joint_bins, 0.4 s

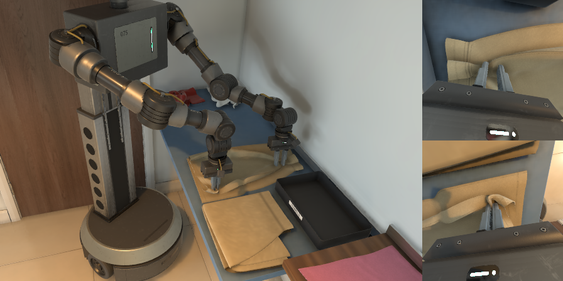R joints 74 0 -105 58 -69 -6 3, 554 -49 19, 0 0 -100, -56 -83 0, 3. L joints 46 1 5 43 -27 -83 -20, 689 240 27, 10 -9 -99, -67 -74 0, 21. Torso joints 800. Base. Camera 1089 -931 924, -45 70 -56, 82 57 5

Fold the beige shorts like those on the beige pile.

128 128 128 128 128 128 128 10 126 127 128 131 127 126 129 23 128 128 128 128
